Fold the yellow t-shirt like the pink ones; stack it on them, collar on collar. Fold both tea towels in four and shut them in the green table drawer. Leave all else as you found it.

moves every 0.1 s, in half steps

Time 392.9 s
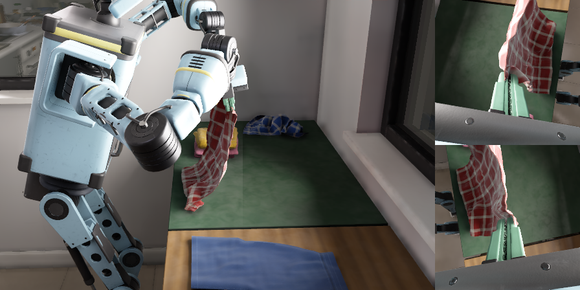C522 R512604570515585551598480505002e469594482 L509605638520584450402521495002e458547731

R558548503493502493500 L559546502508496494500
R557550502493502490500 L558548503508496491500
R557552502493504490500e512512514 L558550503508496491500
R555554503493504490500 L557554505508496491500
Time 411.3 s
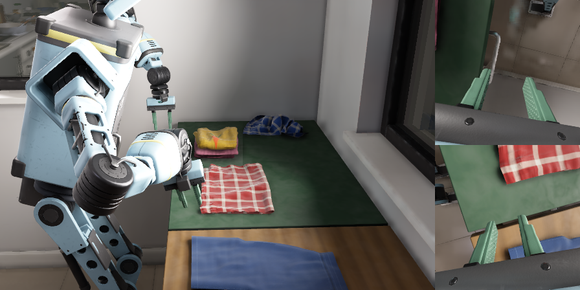C522 R485667550522595523597476504031e446609464 L443673708506599489400506494048e400557743

L459550510504500479503
L466546509505500477500
L475542506505500477500
L477540506505500477500
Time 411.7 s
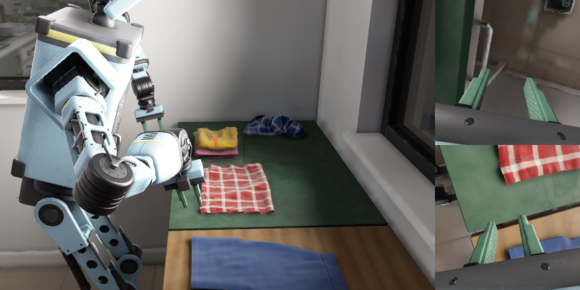C522 R485667550522595523597476504031e446609464 L436682710523597492403522494051e394563743

L483538503507498476500
L489534500507498473500
L493530499507498473503
L494528497505498474500
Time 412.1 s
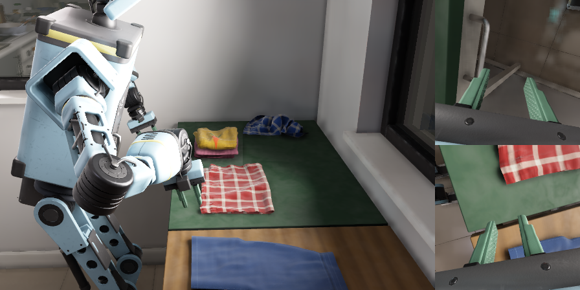C522 R485667550522595523597476504031e446609464 L433690710541591496409541495053e386573743

L494526500505498474500e503540503
L496526501508498472500e561542518
L499526499508498466500
L503522494505498463500
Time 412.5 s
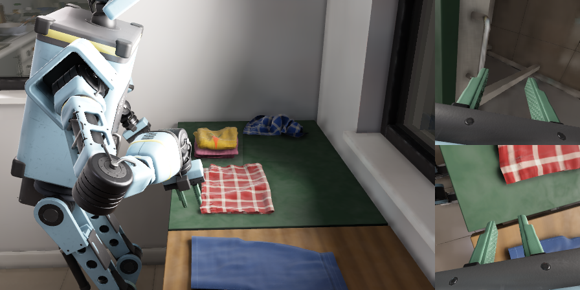C522 R485667550522595523597476504031e446609464 L432695710560580501420560496054e397583746

L504520493505498463503
L507516496505498463500e571592488
L508514497505498463500e545586482
L513512498505498463500e525582477
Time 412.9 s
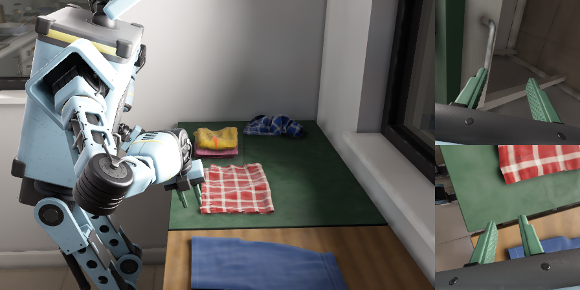C522 R485667550522595523597476504031e446609464 L433699709580560504440580497057e413602744

L518510498504500462503e512574476
L524506498504500462500e504564476
L527504498502500463500e498558476
L521502498502500475500e498540482
